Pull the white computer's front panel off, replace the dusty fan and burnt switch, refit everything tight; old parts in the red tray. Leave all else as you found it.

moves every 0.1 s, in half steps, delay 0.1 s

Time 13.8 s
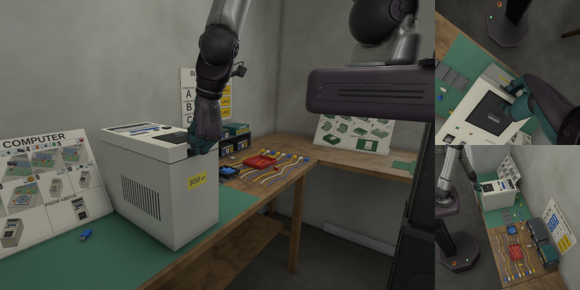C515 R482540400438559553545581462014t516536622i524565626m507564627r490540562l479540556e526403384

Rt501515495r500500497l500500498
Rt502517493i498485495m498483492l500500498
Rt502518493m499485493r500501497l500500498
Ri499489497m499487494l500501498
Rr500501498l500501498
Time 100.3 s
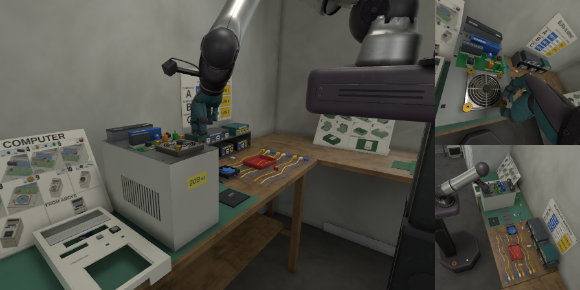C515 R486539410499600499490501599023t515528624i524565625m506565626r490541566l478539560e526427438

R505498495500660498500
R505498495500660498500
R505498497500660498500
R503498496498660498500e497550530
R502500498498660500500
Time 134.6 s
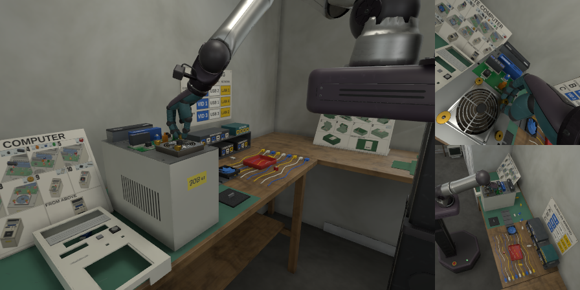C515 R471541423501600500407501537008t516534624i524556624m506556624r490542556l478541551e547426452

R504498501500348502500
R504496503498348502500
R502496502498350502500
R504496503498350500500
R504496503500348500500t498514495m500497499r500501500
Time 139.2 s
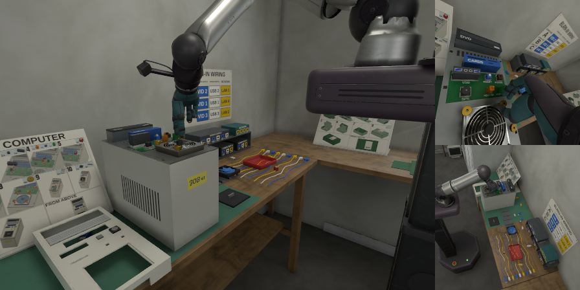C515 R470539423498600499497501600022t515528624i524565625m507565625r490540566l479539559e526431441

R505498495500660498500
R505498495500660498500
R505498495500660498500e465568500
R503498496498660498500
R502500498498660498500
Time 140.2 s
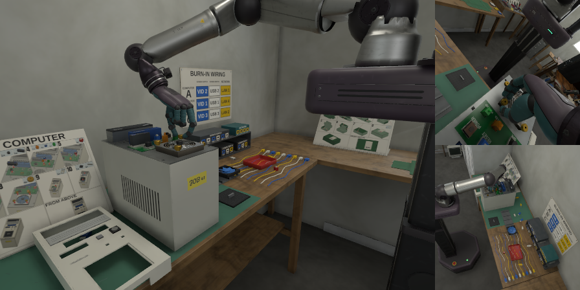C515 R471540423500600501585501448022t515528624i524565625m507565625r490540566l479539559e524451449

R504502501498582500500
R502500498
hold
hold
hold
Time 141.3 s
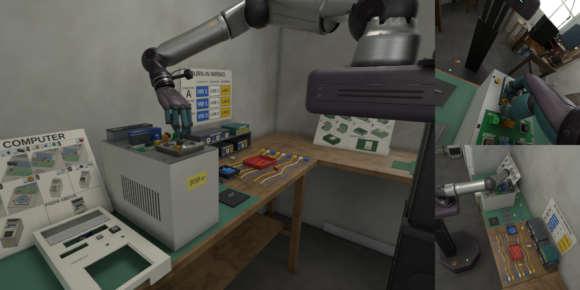C515 R471540423500600500562500421012t515533625i524559626m507560626r490540566l479539559e529451454

R502498500500494500500t501500500i500495500m500499500
R502500500500470500500t500504499i500498500m499497499
R502500500500438500500t501510496i499497498m499495497r500501498l500500499
R502500500500400500500t501515495i498495497m499493496r500500497l500500497
R502498500500372500500t500512497m500494498
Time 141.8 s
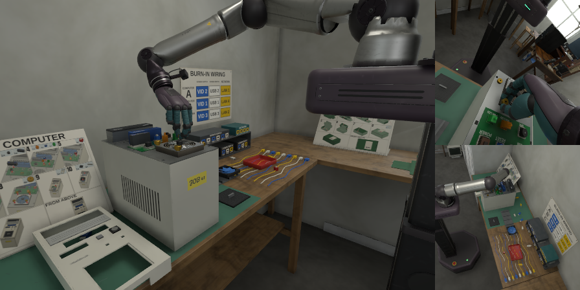C515 R471540423500600500580500440009t516534624i524557625m506558625r490540564l479540558e525452450

R502498498500354500500t500511497m500495498r500500497
R502496498502346500500t500512496i499494498m500494498r500500497l501501498
R502498498502342498500t500514495i499493498m500493497l501501498
R504498499502340498500r500500497l501501498
R504498499502340498500l500500498
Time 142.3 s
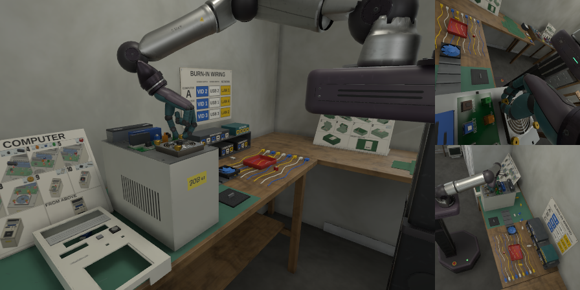C515 R470540423499600500593501537008t515535624i524557625m506558625r491540560l479541555e517447441

R504496501502340498500r500500497l500500498e519446495
R504498501502340498500r499501497l500500498
R504498501500340498500
R504498501500340500500
R506498501500340500500t501515495r500501499l500501499
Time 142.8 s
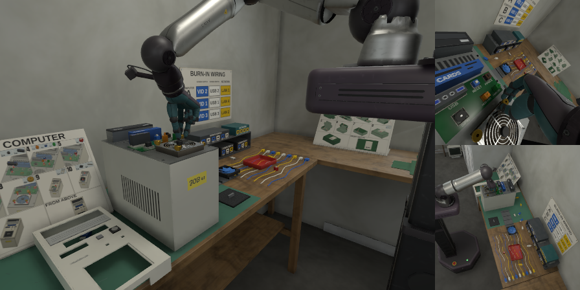C515 R470540423500600500511500599008t515534624i524556625m506558625r490541557l479541552e523436441

R506498501500340500500e594444545
R506498499500340500500
R506498499500340500500i499496498r500502499
R506498501500340502500e614464546
R508498501500342502500
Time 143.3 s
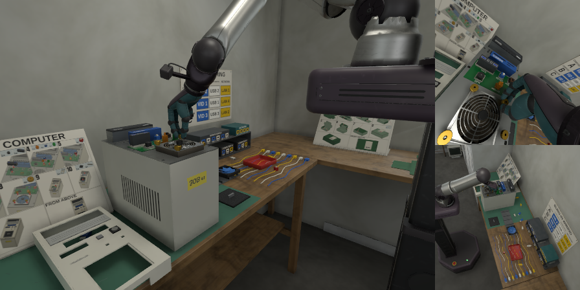C515 R470540423501600500418501557008t515533624i524555625m506557625r490543556l478542551e542426450

R508498501500344502500
R506498503500346502500
R504498503500348502500
R504496503498350502500
R504496503498350500500e442510474
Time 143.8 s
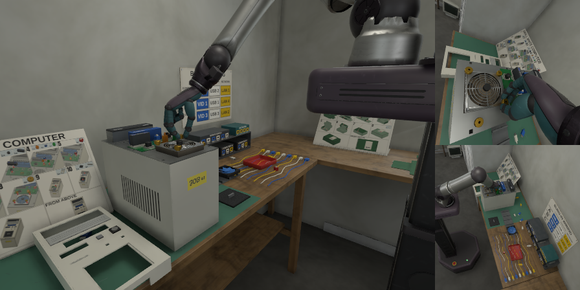C515 R471540423499600501410500457008t516533624i524556625m506556625r490543556l478542551e547418446

R504498503498348498500
R504498503500344498500t499516495i499495498m500496498
R504498503500342498500
R502498502500342498500e410570480
R502498502501342496500
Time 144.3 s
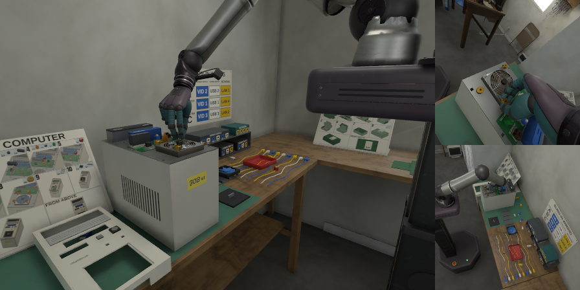C515 R471540423498600500492500400008t515535624i524557625m506557625r490543556l478542551e533427444

R500498500501342496500
R500498500501342496500t498514496i498492498m500494498
R500498498501344496500
R502498498503358496500
R500498498502378498500
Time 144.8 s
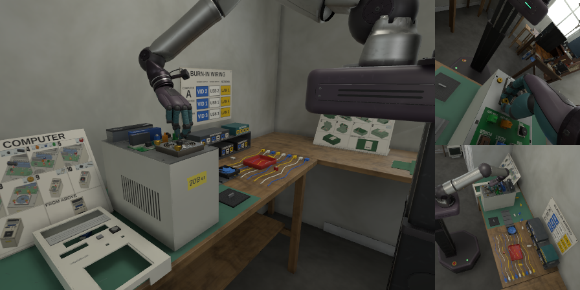C515 R471540423499600500583501444008t514535624i524557625m507558626r490543556l478542551e517436434

R500498498500416498500
R502498498500452498500t501514495m499492496
hold
hold
hold
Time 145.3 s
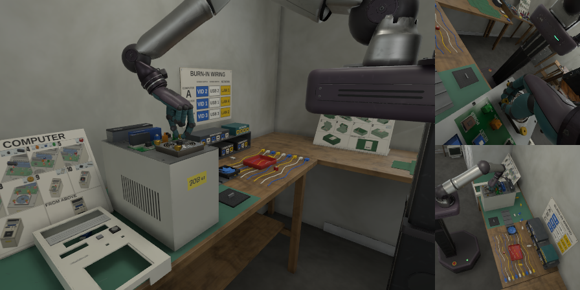C515 R471540423500600500598500478007t513535624i524557626m506558625r490543556l478542551e514436430

Rt501509497i499495498m500495498
Rt501507498i499496499m500496499
Rt500503499i500499499m500498499
R502498500500504500500t499500500i500501500m500501500
R502498500500528500500t500497500i500503500m500503500
R502498500500560500500t500496500i500505500m500505500
R504496501500598502500t500493500i500508500m500507500r500499502l500500502
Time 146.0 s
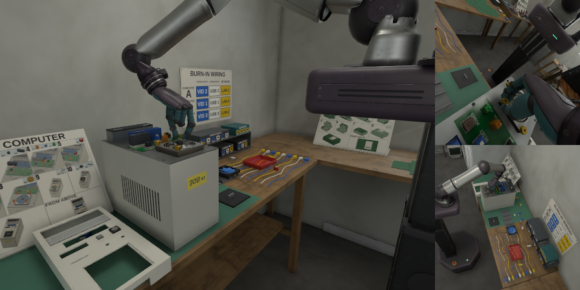C515 R470540423500600500594500467014t514532624i524560626m506561626r490543556l478542551e514437431

R504494503500628502500t501496500i499508500m500504500r500498506l500499503e548484551
R506490503500646502500i499504500r500499505l501498506
R506490503498656502500i499500500r500499503
R504490503498660502500i500498500r500498504l500500503
R504492503498660502500l500500502
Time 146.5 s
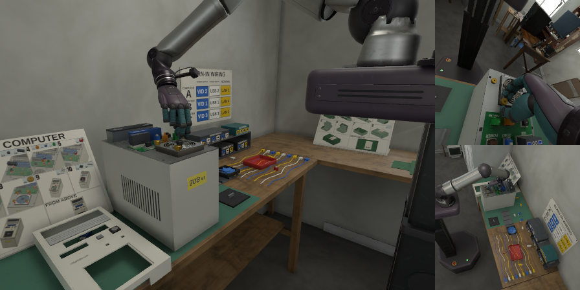C515 R471539423500600501530501405023t515528624i523566626m506565626r490541562l479540557e526431441

R504494503498662502500r500499503l500500502
R506496501498660502500r500500502e585432511
R506498501498658502500
R506498503498654502500r500501501l500499501
R508500503500652500500
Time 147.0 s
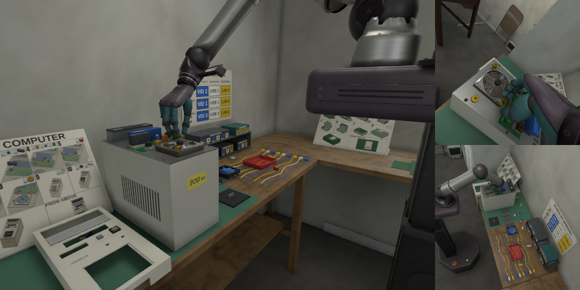C515 R470538422499600500431499428022t515528624i524565626m506565626r490540565l479540559e542418443

R510500504500650500500
R511500504500652498500e540518539
R512500502500654498500e508532534
R508498501502656500500e466534510
R506498499502658500500e429534486
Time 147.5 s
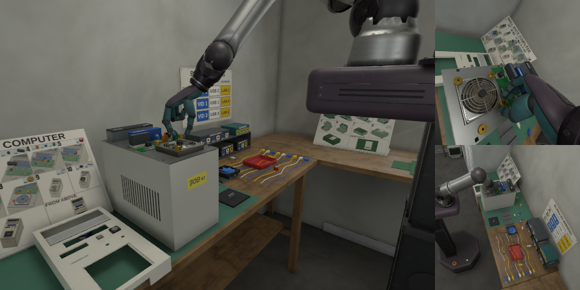C515 R470539423500600499403501523022t515528624i524565626m506565626r490540566l478539560e548420449

R506496499504660501500
R507498497504660501500e390538454
R507496497504660499500
R507498495502660498500
R507498497502660498500
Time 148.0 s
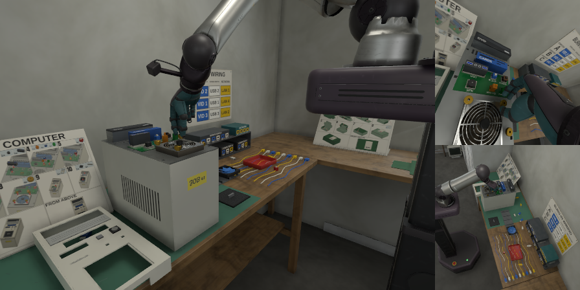C515 R470539423499600499474501597022t515528624i524565626m506565626r490540566l478539560e530427441

R505498495502660498500e422566468
R505498495500660498500
R505498497500660498500
R504498499498660498500
R502498498498660498500
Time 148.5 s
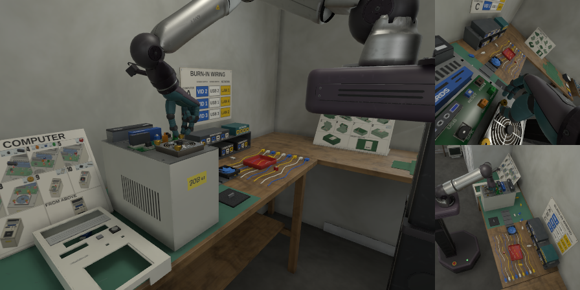C515 R471539423499600500573501568022t515528624i524565626m506565626r490540566l478539560e518439438

R502500498498660498500
R502502500498660500500
R504504501498658500500e532552558
R504504501498656500500
R504504501498642500500
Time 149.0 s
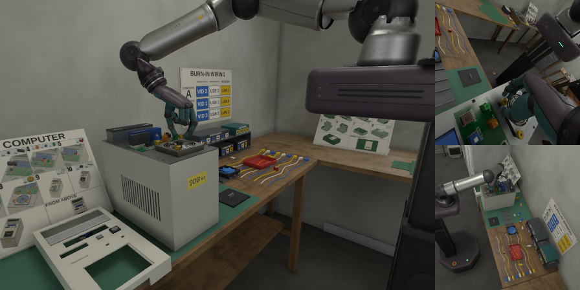C515 R471539423499600501595501468022t515528624i524565626m506565626r490540566l478539560e521449445

R502504502498624500500e567530569
R502502500498586500500
hold
hold
R502498500500506500500
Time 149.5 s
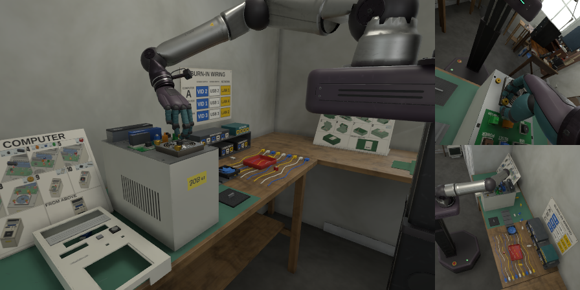C515 R471540423500600500562500422022t515528624i524565626m506565626r490540566l478539560e530452454

hold
hold
Rt500505500i500494500m500495500
R502498498500502500500m500494500
R502498498500500500500t500505500i500494500m500494500
Rt500505500i500494500m500494500
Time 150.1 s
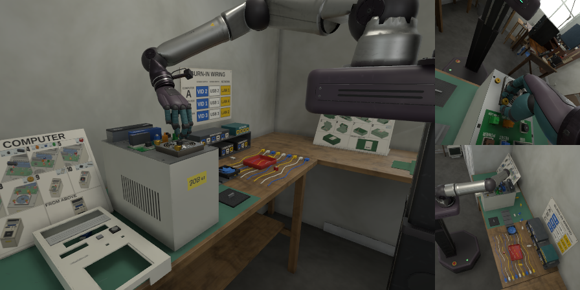C515 R471540423500600500561500421014t515532624i524560626m506561626r490540566l478539560e530452454

Rt500505500i500494500m500494500
R504500501500494502500t500501499i500497499m500498499
R504500501500470502500t501506498i499497498m500497498l500500499
R502500500500436500500t501512495i498495497m500495496r500500497l501500497
R502498500500398500500t502516495i498493497m500493496
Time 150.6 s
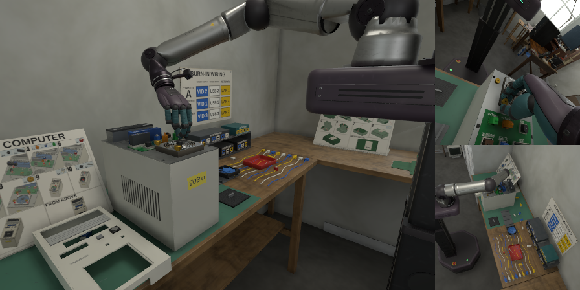C515 R471540423500600500567500426010t515533624i524557625m506558626r490540566l478539559e528453453

R502498500500370500500l501501497
R502498498502354500500t501514496r500500497l501501497
R502496498502346498500
R502496498502342498500r500500497l500500498
R502498498502340498500r499500497l500500498
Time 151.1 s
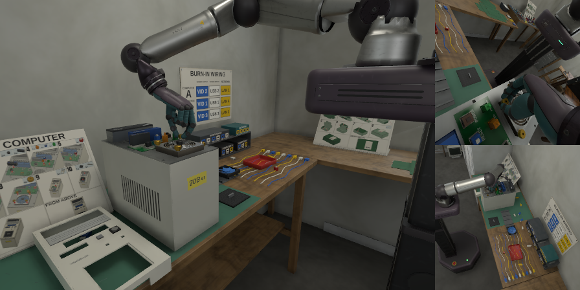C515 R470540423499600500600501507008t515535624i524557625m506558625r491540561l479540555e518450443

R504496501502340498500e503452482
R504498501502340498500r500501497l500501498
R504498501502340498500
R504496501500340498500
R504496501500340498500i499494498r499501499l500501499e564438527
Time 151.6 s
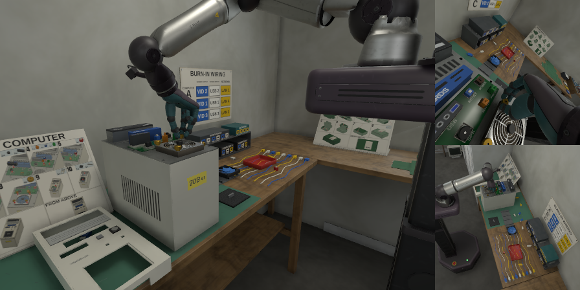C515 R470540423499600500540500591008t515534624i524556625m506558625r490541557l479541552e522439441

R504498501500340500500
R506498501502340500500
R506498501502340500500m500494498r500502499e609452551
R506498501500340500500
R506498501500342500500
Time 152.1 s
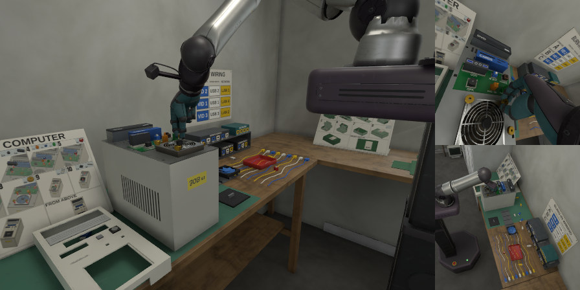C515 R470540423500600500438500578008t515534625i524556625m506557625r490543556l478542551e539428449

R506498501500346500500
R506498501500350502500
R504498503498352502500
R504498503498354502500
R502496502498354502500
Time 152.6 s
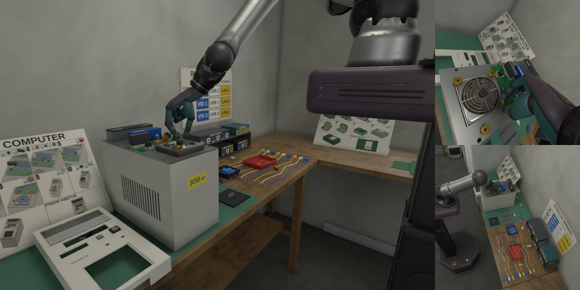C515 R471540423500600501401501486008t515534624i524556625m507557625r490543556l478542551e548418447

R504496503498354500500e437506467
R502496502498350498500
R502498502498346498500
R502498502500344498500
R502498502500342498500e410570480
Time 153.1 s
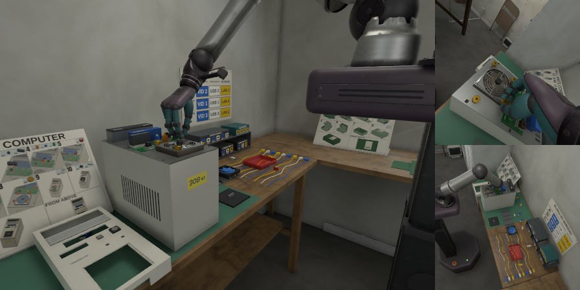C515 R471540423499600501460500408008t515534625i524556625m507557625r490543556l478542551e536423443

R502498502500342498500
R500498502501340496500
R500498502501342496500
R500498500503344496500
R500496500502358498500
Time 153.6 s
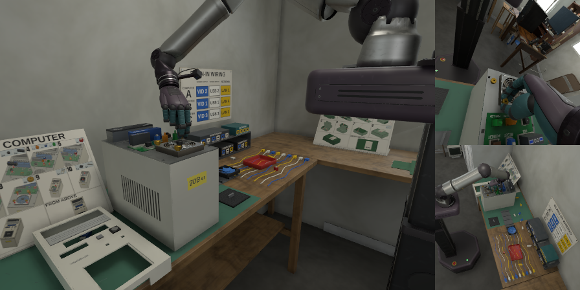C515 R471540423499600500562501422008t515534624i524556625m507558626r490543556l478542551e519434436

R498496500500378498500
R498494500500416498500
R500490500500452498500
R502486500
R502482498
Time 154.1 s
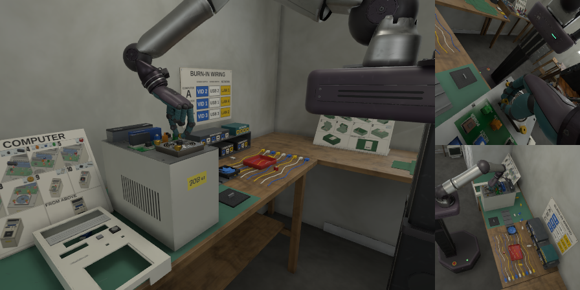C515 R471539423500600500597500477008t515535624i524556625m507558626r490543556l478542551e514435429

R502480498
R502480498
R502484500
hold
hold
